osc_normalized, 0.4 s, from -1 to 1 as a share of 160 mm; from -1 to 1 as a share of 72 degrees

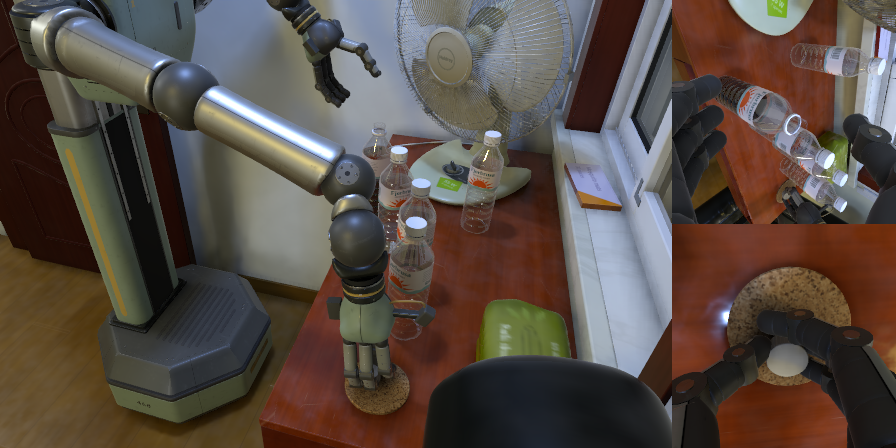R 741 -487 817, 18 -10 -98, 3 -99 11, 20, tips 0 -18 144, 23 -8 139, 0 20 146, -23 17 146. L 566 32 1069, 67 -1 -74, 73 -19 66, 88, tips 0 54 145, 23 -52 147, 0 -52 146, -23 -52 147. Camera 817 -966 1438, -23 78 -58, 96 29 0

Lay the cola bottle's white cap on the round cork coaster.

[-0.001, 0.000, 0.003, 0.001, 0.002, 0.000, 0.65, 0.000, -0.086, 0.026, 0.000, 0.010, 0.002, 0.000, 0.085, 0.026, 0.000, 0.078, 0.025, 0.000, 0.000, 0.000, 0.000, 0.000, 0.000, -0.40, 0.000, 0.000, 0.000, 0.000, 0.000, 0.000, 0.000, 0.000, 0.000, 0.000, 0.000, 0.000]
